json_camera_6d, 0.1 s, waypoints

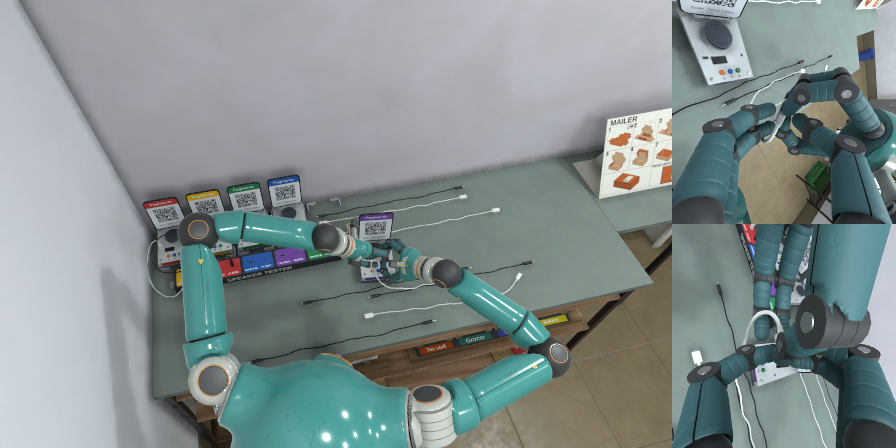R 129 96 1349, -62 -11 78, 10 -99 -6, 8, tips 0 -14 129, 12 11 130, -12 12 130. L 121 101 1330, 63 28 72, 77 -18 -61, 17, tips 0 18 146, 12 -17 147, -12 -17 147. Base. Camera 1388, -1 -59 -80
{"right": {"position": [0.129, 0.096, 1.349], "rotation": [-0.781, -0.039, -0.623, 0.100, -0.993, -0.064], "gripper": 0.008, "thumb": [0.000, -0.014, 0.129], "index": [0.012, 0.011, 0.130], "middle": [-0.012, 0.012, 0.130]}, "left": {"position": [0.121, 0.101, 1.330], "rotation": [0.042, -0.943, 0.330, 0.774, -0.178, -0.607], "gripper": 0.017, "thumb": [0.000, 0.018, 0.146], "index": [0.012, -0.017, 0.147], "middle": [-0.012, -0.017, 0.147]}, "base": [0.000, 0.000, 0.000]}

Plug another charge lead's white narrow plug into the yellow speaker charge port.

{"right": {"position": [0.130, 0.096, 1.349], "rotation": [-0.782, -0.040, -0.622, 0.101, -0.993, -0.064], "gripper": 0.000, "thumb": [0.000, -0.010, 0.127], "index": [0.012, 0.009, 0.130], "middle": [-0.012, 0.009, 0.129]}, "left": {"position": [0.121, 0.101, 1.329], "rotation": [0.041, -0.943, 0.330, 0.774, -0.179, -0.607], "gripper": 0.007, "thumb": [0.000, 0.013, 0.146], "index": [0.012, -0.012, 0.147], "middle": [-0.012, -0.011, 0.147]}, "base": [0.001, 0.000, 0.000]}
